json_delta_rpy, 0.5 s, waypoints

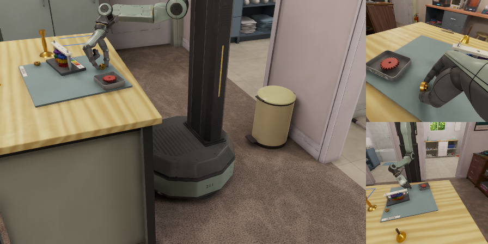R 447 -21 776, -12 46 -88, 97 23 -1, 15, tips 18 31 149, 21 77 150, 9 53 77, -13 51 69. Base. Camera 823 1520 1418, -40 -75 -52, -89 45 2

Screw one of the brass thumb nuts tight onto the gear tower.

{"arm": {"position": {"x": -0.5, "y": -1.6, "z": -2.3}, "rotation": {"roll": 15.1, "pitch": 2.9, "yaw": -7.2}, "grip": 0.00, "thumb": {"thumb_x": 0.5, "thumb_y": 4.2, "thumb_z": -0.4}, "index": {"index_x": 0.7, "index_y": -3.8, "index_z": -0.9}, "middle": {"middle_x": -0.5, "middle_y": -1.0, "middle_z": 3.8}, "ring": {"ring_x": 0.0, "ring_y": -1.1, "ring_z": 3.1}}, "base": {"forward": 0.1, "left": 0.0, "turn_left": 0.0}}
